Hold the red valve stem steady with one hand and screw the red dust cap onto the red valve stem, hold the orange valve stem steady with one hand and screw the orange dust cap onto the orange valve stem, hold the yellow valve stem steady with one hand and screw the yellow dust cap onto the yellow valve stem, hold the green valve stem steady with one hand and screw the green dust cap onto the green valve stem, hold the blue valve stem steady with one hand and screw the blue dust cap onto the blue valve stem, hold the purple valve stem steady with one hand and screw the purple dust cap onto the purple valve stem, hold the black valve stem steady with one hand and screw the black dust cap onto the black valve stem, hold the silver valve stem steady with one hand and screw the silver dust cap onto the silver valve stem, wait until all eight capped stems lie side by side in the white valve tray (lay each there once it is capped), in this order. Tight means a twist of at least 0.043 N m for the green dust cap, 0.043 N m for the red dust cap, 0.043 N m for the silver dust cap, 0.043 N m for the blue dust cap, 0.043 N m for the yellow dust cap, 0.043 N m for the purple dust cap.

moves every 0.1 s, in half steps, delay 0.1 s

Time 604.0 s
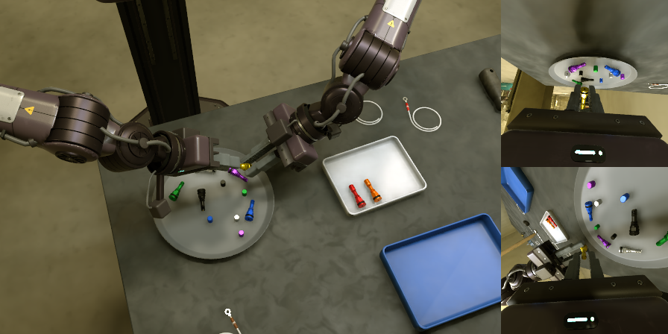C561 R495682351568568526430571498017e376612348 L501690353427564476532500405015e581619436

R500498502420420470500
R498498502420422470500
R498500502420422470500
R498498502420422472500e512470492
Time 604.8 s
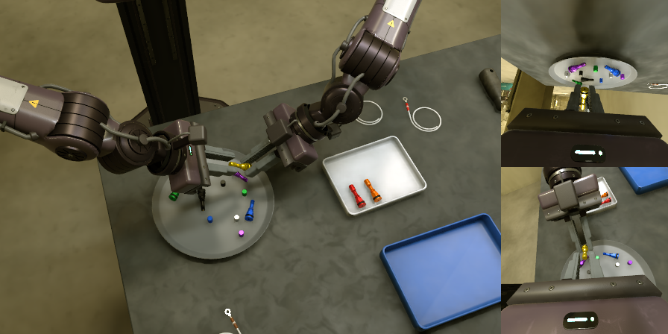C561 R495682351569568526535500406017e380600347 L501690353427564476532500405015e581619436

R497498504448450483500
R498498502481482493500
hold
R498500502500500500500
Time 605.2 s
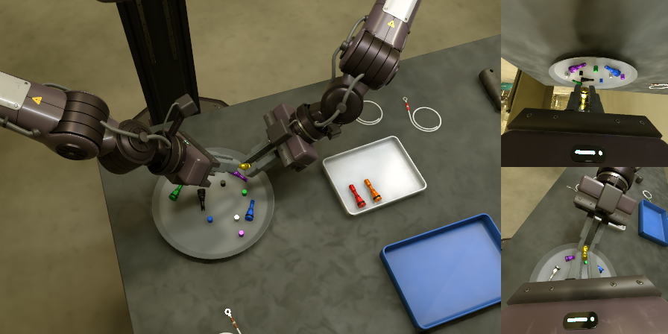C561 R495682351569568526559468426009e382596346 L501690353427564476532500405015e581619436

hold
hold
R500498502534534512500
R500498502569568524500
R498500502578578528500
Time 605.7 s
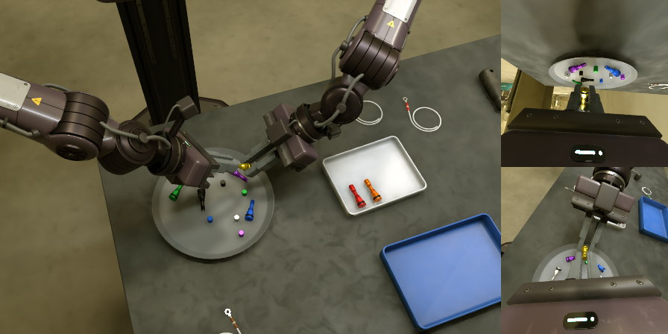C561 R495682351569568525546486412009e380599347 L501690353427564476532500405015e581619436

R498500502580578528500
R498500502580578528500
R498500502580578530500
R497500504580578530500e498520502
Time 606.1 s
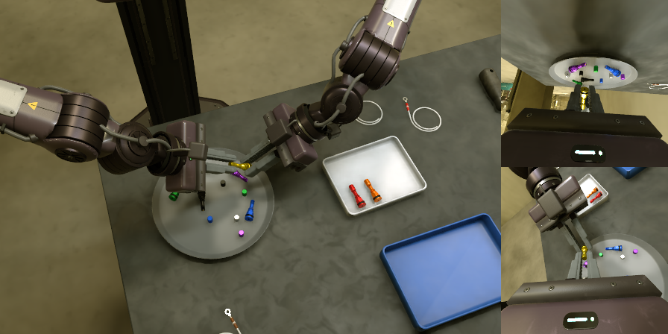C561 R495682351569568526485548413009e377607348 L501690353427564476532500405015e581619436

R499500504578578530500
R499498504578578528500
R500498502580578528500
R498500502580578528500
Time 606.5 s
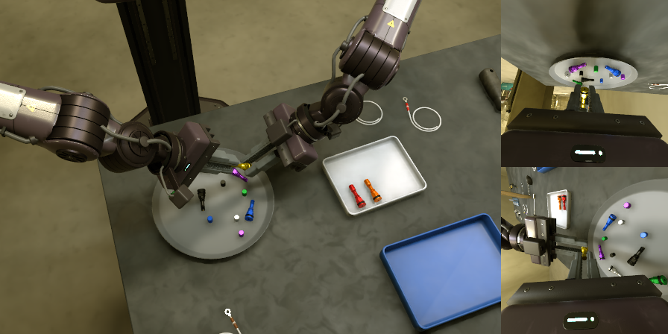C561 R495682351569568525435573479009e376612348 L501690353427564476531500405015e581619436

R497500504580578528500
R499500504580578530500e504524503
R499498504580578530500
R499498504580578528500
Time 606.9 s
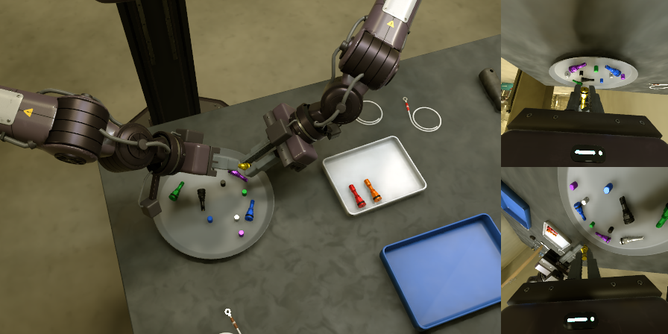C561 R495682351569568525434544561009e375618350 L501690353427564476531500405015e581619436

R499500504580578528500e501522504
R500500502580578528500
R500498502580578528500
R499498504580576528500
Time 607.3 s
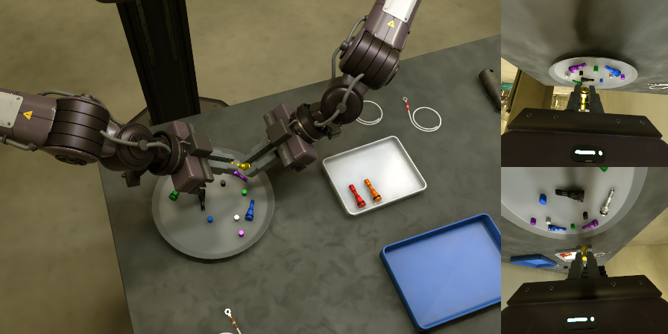C561 R495682351569568525483482597009e375624351 L501690353427564476532500405015e581619436

R499498504580576528500
R500500502580578528500e505520505
R500500502580578528500
R498500502580578528500
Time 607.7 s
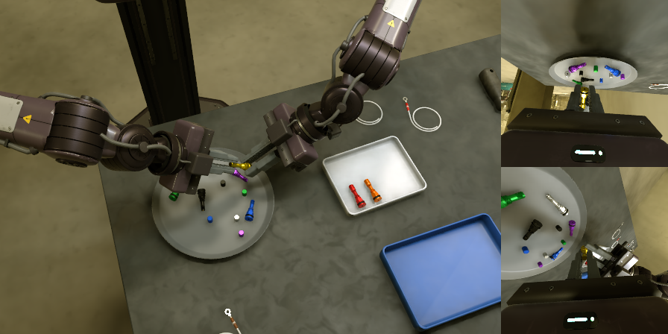C561 R495682351569568525544433560009e375629353 L501690353427564476532500405015e581619436

R498500502574574527514
R498500502546544516508
R500500502515514505500
hold
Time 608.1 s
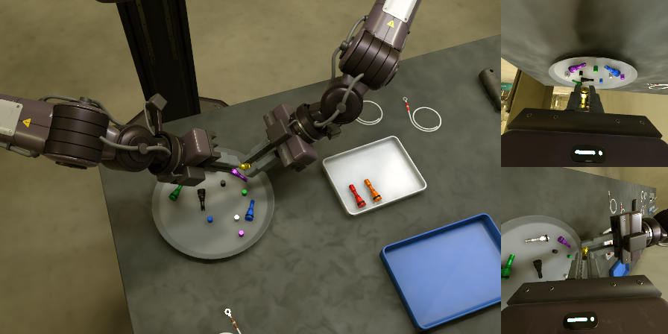C561 R495682351569568526569428504009e375632354 L501690353427564476532500405015e581619436

hold
hold
R498496502494494499500
R498496502466466488500
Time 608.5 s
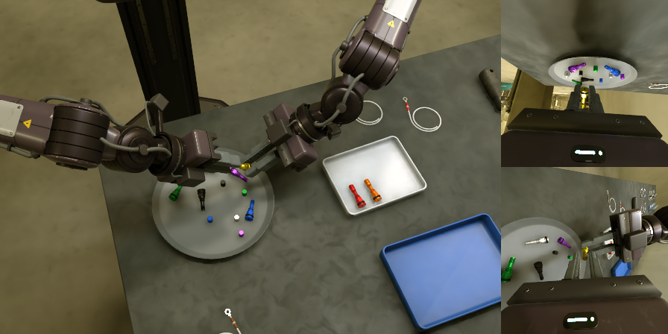C561 R495682351569568526569428505017e376632354 L501690353427564476532500405015e581619436

R500498502435436476500e500476490
R498498502422424472500
R498498502420422470500
R498500502420420470500
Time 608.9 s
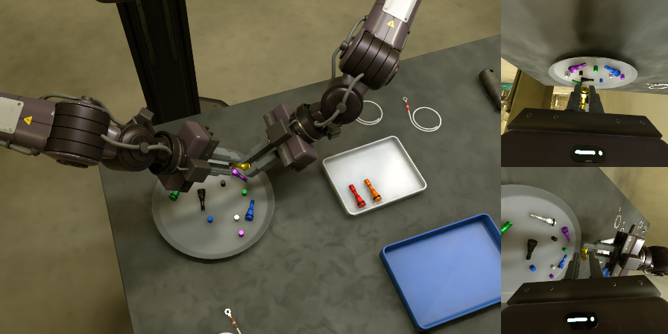C561 R495682351569568526539436566017e375627352 L501690353427564476532500405015e581619436

R498500502420422472500e502472490
R498498500420422472500
R500498502420420470500
R500498502420422470500
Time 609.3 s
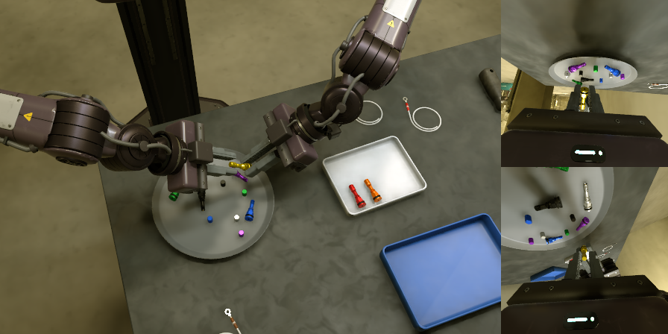C561 R495682351569568526476487596017e375622351 L501690353427564476532500405015e581619436

R498498502420422472500
R498498502420422472500e506468491
R500498502420422470500
R498498502420420470500
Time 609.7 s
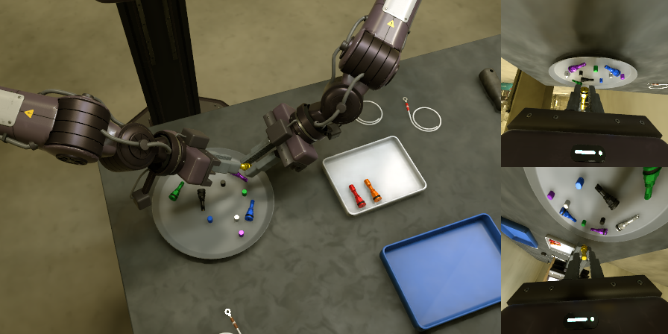C561 R495682351569568525432549554017e375616349 L501690353427564476532500405015e581619436

R498500502420422472500
R500500502420422472500
R500498502420422472500
R498498502422422470500e512470492
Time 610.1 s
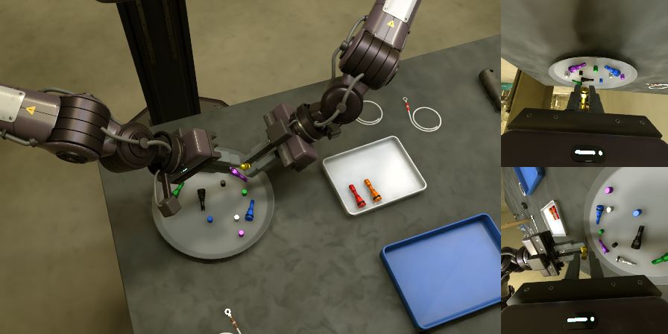C561 R495682351569568526438573471017e377611348 L501690353427564476532500405015e581619436

R498498502420420470500
R498498500420422472500
R498498502420422472500
R499498504422422470500
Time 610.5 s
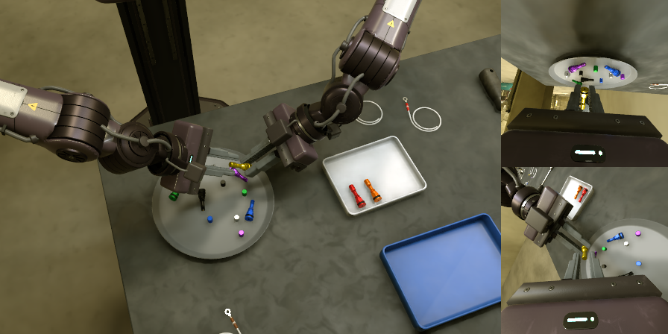C561 R495682351569568525491543410017e378604347 L501690353427564476532500405015e581619436

R500498502422420470500e517472495
R498498500420422472500
R498500502426428473483
R497500504454454484500
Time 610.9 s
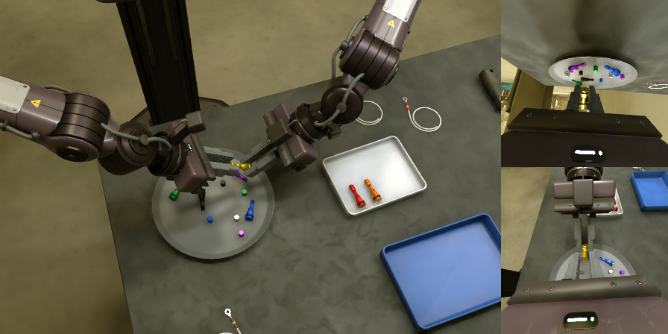C561 R495682351569568525550481415017e381598346 L501690353427564476532500405015e581619436

hold
R498498502498498498500
R498498502506506501500
R498498502534534512500
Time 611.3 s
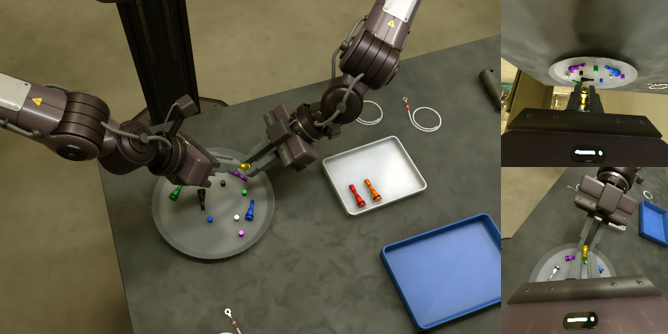C561 R495682351569568526559468426009e381597346 L501690353427564476532500405015e581619436

R500498502565564524500e494518499
R500500502578576528500
R498500502578578528500
R498500502578578530500
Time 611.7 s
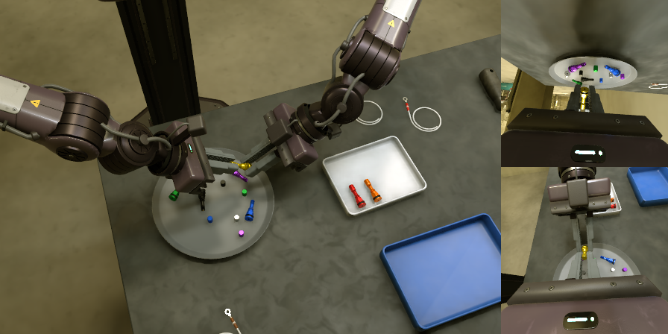C561 R495682351569568526518519403009e379603347 L501690353427564476532500405015e581618436

R498498502580578530500
R500498502580580528500
R500500502580580528500e495526503
R498500502580578528500
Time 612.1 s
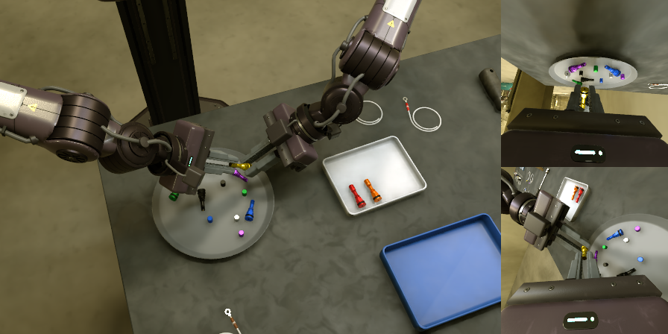C561 R495682351569568525455567441009e377609348 L501690353427564476532500405015e581618436

R498498502578578528500
R498498502580578530500
R497500504580578530500
R499500504580578530500e499522504
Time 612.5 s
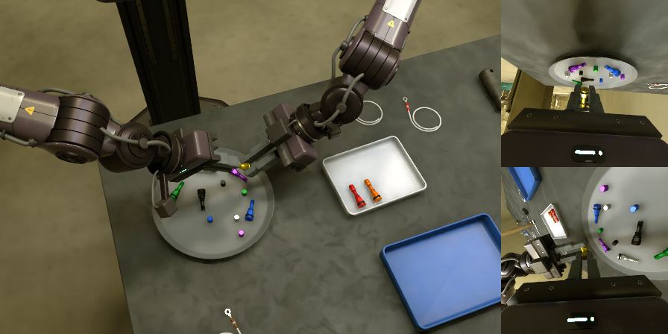C561 R495682351569568526427565522009e375616349 L501690353427564476532500405015e581619436

R499500504580578528500
R500498502580578528500
R498498502580578528500
R498500502578576530500e503522505
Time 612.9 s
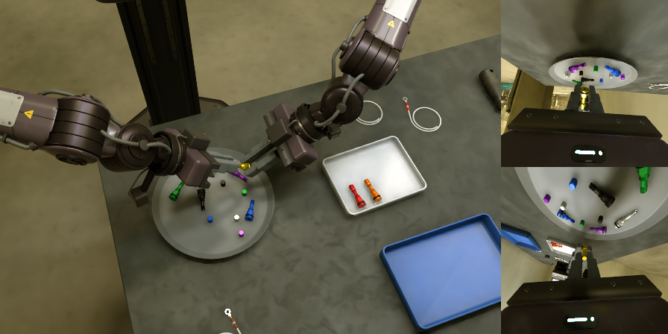C561 R495682351569568525454514588009e375622351 L501690353427564476532500405015e581619436

R499500504580578530500
R499500504580578528500
R499500504580578528500e503520505
R498498502580578528500
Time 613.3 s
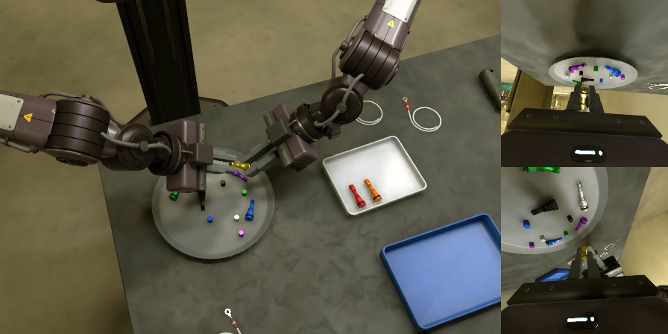C561 R495682351569568525515453587009e375626352 L501690353427564476531500405015e581619436

R498498502580578528500
R500500502580578528500
R500500502574572527514
R498498502546544516508
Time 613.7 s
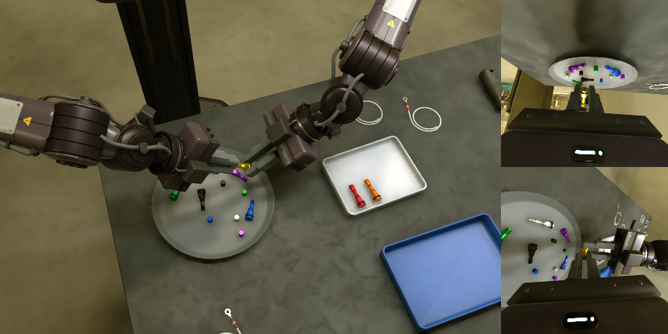C561 R495682351569568525564427522009e376632354 L501690353427564476532500405015e581619436

hold
R499500504502502500500
R500498502
hold
